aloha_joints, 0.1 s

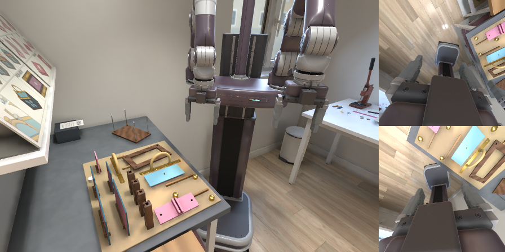R joints -14 7 23 125 0 25 14, 328 -125 263, 0 0 -100, 0 -100 0, 94. L joints -4 14 16 104 0 45 4, 427 164 324, 0 0 -100, 0 -100 0, 94. Torso joints 819. Base. Camera 1001 -17 578, -87 -20 -45, -23 97 1
[-0.066, 0.253, 0.280, 1.823, 0.002, 0.787, 0.065, 1.00, -0.237, 0.125, 0.404, 2.184, -0.001, 0.430, 0.238, 1.00, 0.819, 0.000, 0.000, 0.000]

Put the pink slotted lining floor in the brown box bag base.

[-0.068, 0.249, 0.280, 1.826, 0.000, 0.786, 0.068, 1.00, -0.237, 0.121, 0.405, 2.188, 0.000, 0.428, 0.237, 1.00, 0.819, 0.017, 0.002, 0.096]
